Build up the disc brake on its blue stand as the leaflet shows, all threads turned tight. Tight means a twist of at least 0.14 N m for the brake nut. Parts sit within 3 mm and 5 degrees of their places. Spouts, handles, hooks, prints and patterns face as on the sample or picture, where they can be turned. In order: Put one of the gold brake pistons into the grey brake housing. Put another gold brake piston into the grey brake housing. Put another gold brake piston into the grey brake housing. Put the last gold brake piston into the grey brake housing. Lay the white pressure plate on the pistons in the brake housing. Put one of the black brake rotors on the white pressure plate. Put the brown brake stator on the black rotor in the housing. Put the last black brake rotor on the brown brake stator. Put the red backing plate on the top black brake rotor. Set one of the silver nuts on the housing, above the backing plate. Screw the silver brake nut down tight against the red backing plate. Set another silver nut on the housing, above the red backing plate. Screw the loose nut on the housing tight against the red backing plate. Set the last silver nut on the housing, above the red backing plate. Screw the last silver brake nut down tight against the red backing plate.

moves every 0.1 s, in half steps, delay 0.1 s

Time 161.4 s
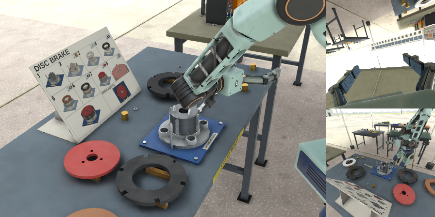C532 R564609486575507566434501575138e558537408

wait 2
R499504502500502503500
R498510506500504506500
R495516512499504507500e493504520
R493522518499506510500e491504529
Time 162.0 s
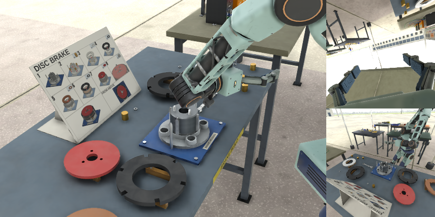C532 R564610487576509564435499576138e557537408

R490528521500510516500e490508533
R489534525500512518500e489510541
R490540528500514521500e490512549
R487544534501516524500e491512558
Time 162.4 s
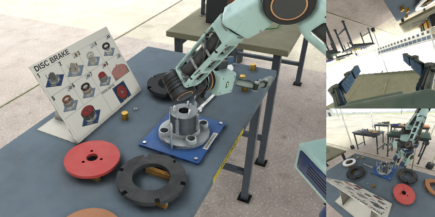C532 R562617492579518558442492581138e555539416

R486548538501518527500e493514564
R488552542501520530500e496514570
R488556548501524533500e501516577
R487556552503528534500e504518582
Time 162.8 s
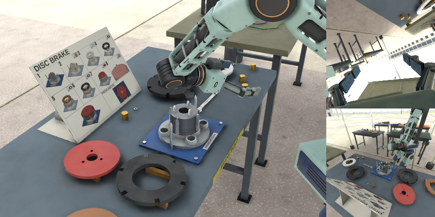C532 R559628500582534546458481589138e553543430

R489558556502530535500e510520587
R491556560503532537500e519518589
R493554564506534539500e528518591
R493550570508536541500e538516592
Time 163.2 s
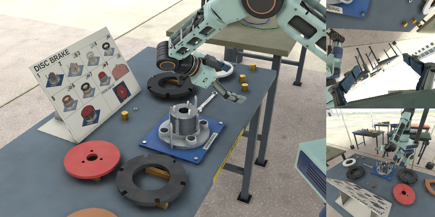C532 R556640513579554527487471595138e555548448

R496544576508540541500e544518590
R501538582509542542500e550520589
R507534585510544540500e558518586
R510526587510544540500e565518581
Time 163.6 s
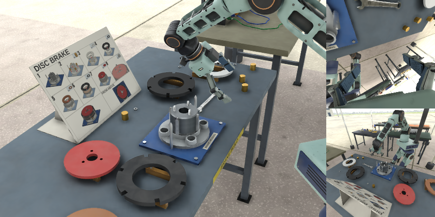C532 R556649530566575509526467591138e563553469

R516518589512544539500e570518575
R523510593513546537500e572518566
R531502594512546536500e575516560
R538498592513544534500e575514553
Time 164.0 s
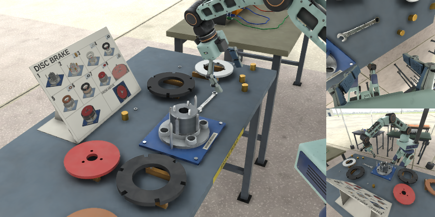C532 R560652549543590496564473572138e578558485

R541494587513542532500e575512545
R545488583512540529500e573512538
R549484575512536526500e568508531
R550484568512532523500e560508525
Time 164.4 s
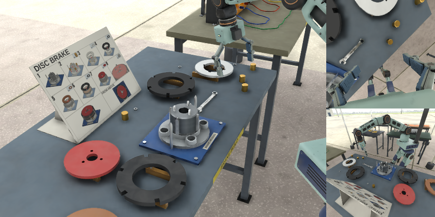C532 R569651568520598494588485545138e594562496

R548482561510530519500e554510520
R543484552507526516500
R538486542507520514500
R531488531507514511500
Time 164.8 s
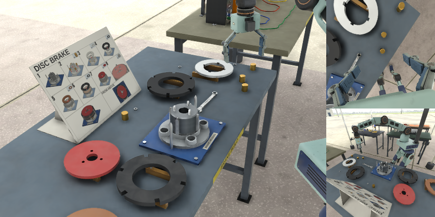C532 R579647581504600497597496525138e605565501

R520492520505510507500
R511496512503506503500
hold
R500500500
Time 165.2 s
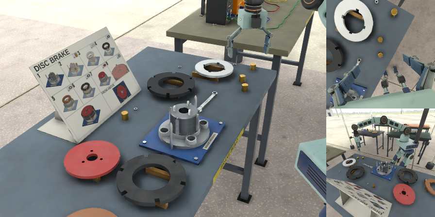C532 R583645585500600500598500518138e610565502

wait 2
R500500500500500500460
R500500500500500500460
R500500500500500500460
R500500500500500500460
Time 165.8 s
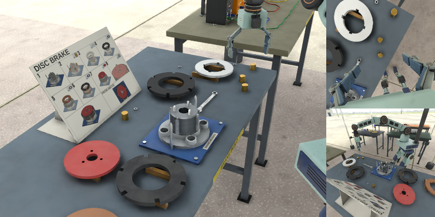C532 R583645585500600500598500518127e610565502

R500500500500500500460
R500500500500500500460
R500500500500500500460
R500500500500500500467
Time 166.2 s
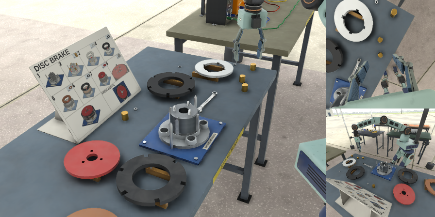C532 R583645585500600500598500518078e610565502

hold
hold
hold
hold
R500516497
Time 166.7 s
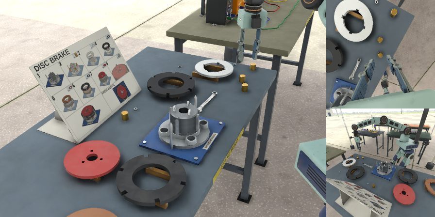C532 R583645585500600500598500518045e610565502

R499536492
R498556487
R497566485
R499572486
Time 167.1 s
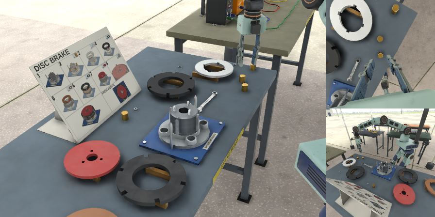C532 R582652583500600500598500518045e610565502

R499568489
R499554492
R498534496
R498516499
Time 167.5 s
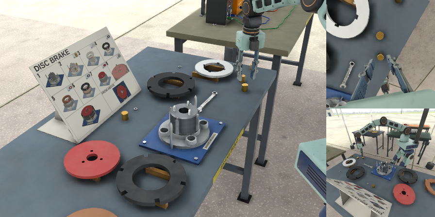C532 R582667581500600500598500518045e610567503

hold
hold
hold
R500512503
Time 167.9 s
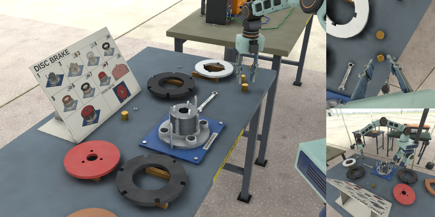C532 R582669580500600500598500518045e610568503

R500524503500502500500
R500528503
R499520502500500500500e506516505
R500512500
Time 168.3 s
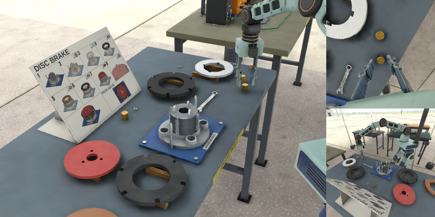C532 R582674581500600500598500518045e610572504

hold
hold
R498500499500500500471
hold
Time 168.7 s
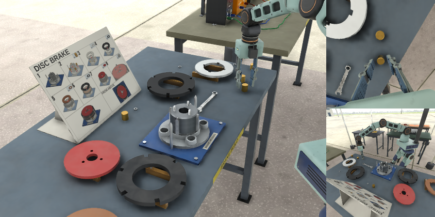C532 R582674581500600500598500518045e611572504

R500500500
hold
hold
hold
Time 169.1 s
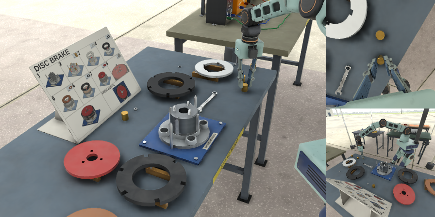C532 R582674581500600500598500518025e611572504

R500496500
R500486500
R500476500
R500466500
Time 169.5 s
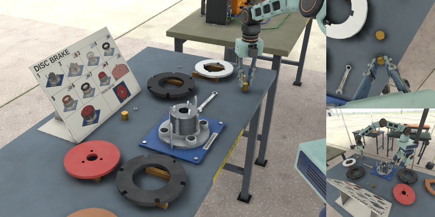C532 R582672581500600500598500518024e611572504

R500462500
R500466500
R500476500
R500488500
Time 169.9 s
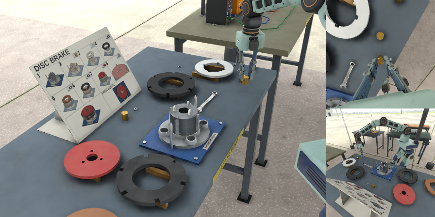C532 R582665581500600500598500518024e611568503

hold
hold
hold
R485498490
R467494477
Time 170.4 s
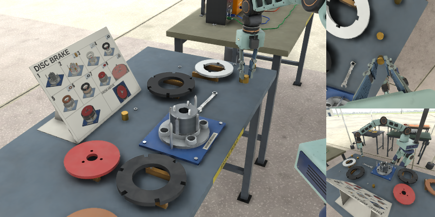C532 R582664581500600500598500518024e611567503

R446490462500498500500
R432490453
R422490447500498500500
R413488442499496502500
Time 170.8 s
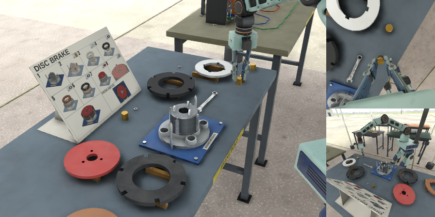C532 R572663573500600500598500519024e607561499

R413488439
R413488439499498502500
R411488441500496500500
R411486441
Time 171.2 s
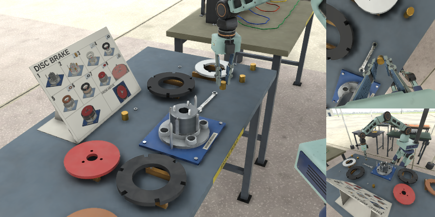C532 R553660560500600500598500521024e598555494

R411486441499498502500
R413488439499498502500
R411488438500496500500
R413488439500496500500e458500478
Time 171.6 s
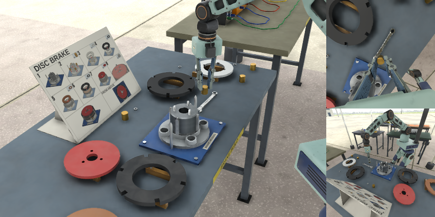C532 R533658547499600500597501523024e588552488

R411488441e460504479
R414490443499498502500e458508478
R426500448e460512479
R443512452500498500500e467512483
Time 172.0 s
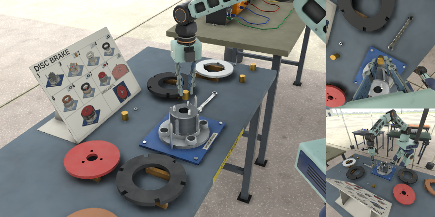C532 R514655534500600500597500525024e578553483

R469522469
R490526484
R501520493
hold
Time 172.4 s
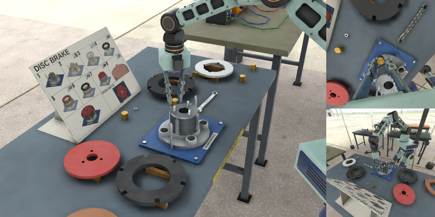C532 R506659526500600500597500526024e573555480

hold
hold
R505504491500498500500
R508510481
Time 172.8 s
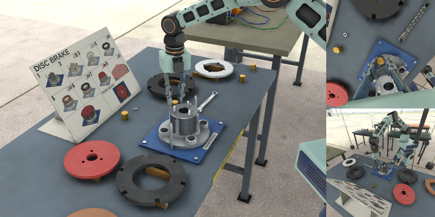C532 R507660526500600500597500526024e573555481

R509514477
R508514481
R505514488
R501516496
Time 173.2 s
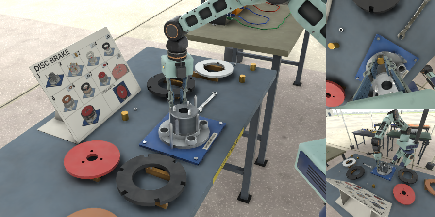C532 R509663522500600500596500527024e574553479

R500518500
R500516500
R502516501
R502520501
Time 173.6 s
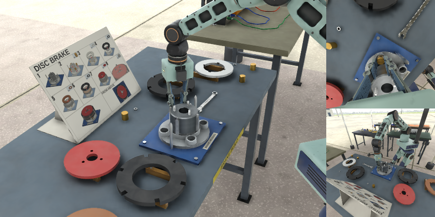C532 R508666522499600500596501527024e574554480

R500524500
R501526498
R501528498
R503526500
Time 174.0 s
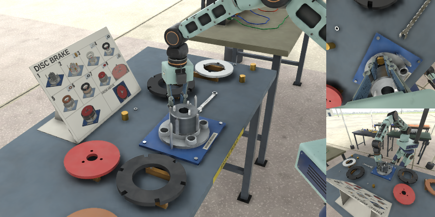C532 R508669522499600500596501527024e573555480

R503522500
hold
hold
R503512500
R503504500500500497512
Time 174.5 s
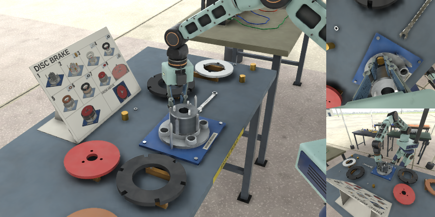C532 R508669522499600500596501527024e573556480

R503502500
hold
hold
hold
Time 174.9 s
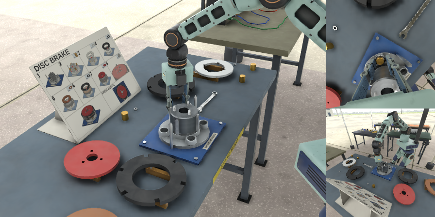C532 R509669522500600500596500527037e573556480

hold
R497482500
R494462500502498501500
R485450503505494504500
R472452505510490506500
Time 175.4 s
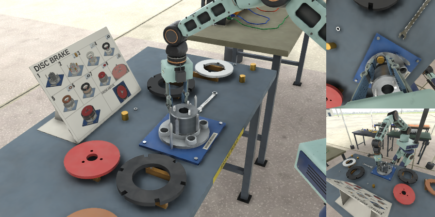C532 R508665522500600501596500527037e573554479

R453474510515482510500
R437496512518478513503
R433510514521476512500
R433512514522474514500
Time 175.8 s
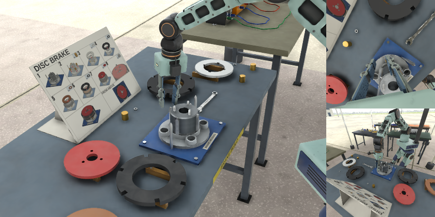C532 R499659523492599510592503539039e572551476

R433510511523474517500
R434510513523476517503
R434510513521476515500
R434510513522474514500
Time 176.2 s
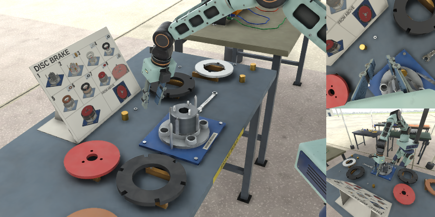C532 R484662526478595523583505556043e567553474

R434508513522474514500
R434510513521476515500
R439512514520478514500
R447516513517482511503
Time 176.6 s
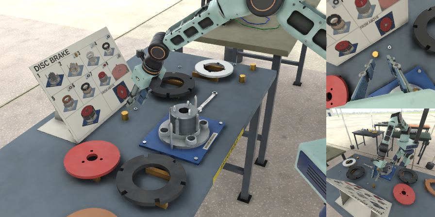C532 R468664529462586533569502573043e562560472

R461520512511488509500
R477522509506494505500
R491514508
R497504503
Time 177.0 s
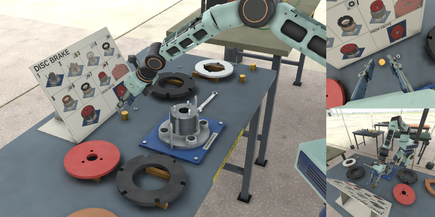C532 R461668531456582536563500578046e559565472

hold
hold
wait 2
R501512498
R503522497
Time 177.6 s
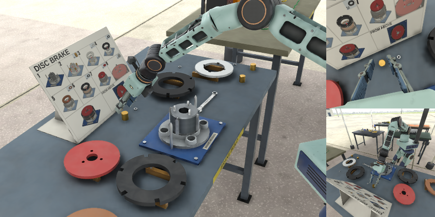C532 R461668532455582536563500578046e559565472

R503526497
R501522498500502500500
R500512500
hold
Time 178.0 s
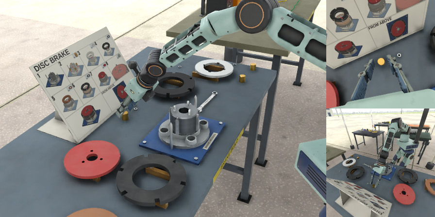C532 R461673531455582536563500578046e557568472

R502500501
R500502500500500500470
hold
R500500500
